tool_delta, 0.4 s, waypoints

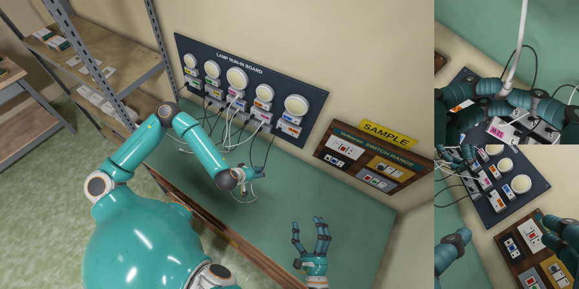R 240 765 179, 2 -7 100, 52 -85 -7, 79, tips 0 -48 146, 12 47 147, -12 48 147. L 92 821 409, 46 74 49, -89 40 22, 0, tips 0 9 130, 12 -12 131, -12 0 128. Base. Camera 1024, -6 83 55, 100 7 0

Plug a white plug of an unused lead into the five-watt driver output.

R500499500500500500501t500500500i500500500m500500500 L470429561518521496500t500487492i500515491m500505497 B499500500
